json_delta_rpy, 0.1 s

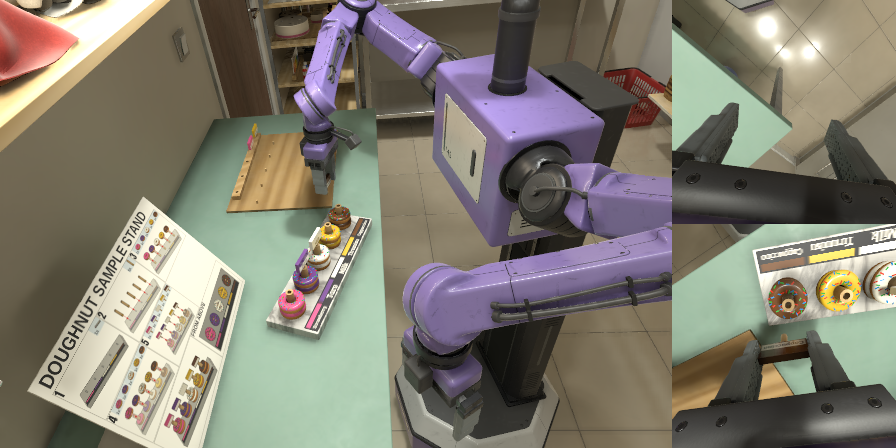R 397 -159 144, 1 -1 -100, 49 87 0, 49. L 334 440 171, 0 0 -100, -34 94 0, 94. Base. Camera 472 741 780, -7 -76 -65, -98 18 -10

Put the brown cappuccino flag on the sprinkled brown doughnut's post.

{"right": {"position": {"x": -1.2, "y": 2.8, "z": -6.2}, "rotation": {"roll": 0.0, "pitch": 0.0, "yaw": -0.3}, "grip": 0.45}}
